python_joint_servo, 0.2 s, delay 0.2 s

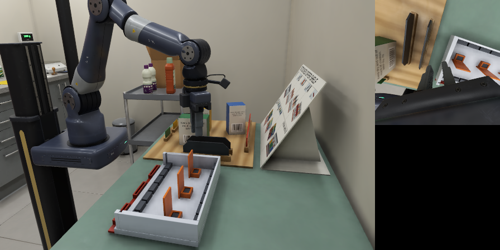R joints 19 37 72 0 71 -50, 535 -168 983, 0 0 -100, 51 -86 0, 23. Torso joints 480. Base. Camera 668 -911 1254, -20 93 -32, 98 20 -3
arm.servo_j([0.339, 0.642, 1.260, -0.002, 1.236, -0.877])
arm.gripper.move(0.023)
torso.move(0.480)
base.move(0.000, 0.000, 0.000)

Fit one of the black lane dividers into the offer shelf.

arm.servo_j([0.260, 0.639, 1.315, 0.002, 1.188, -0.253])
arm.gripper.move(0.026)
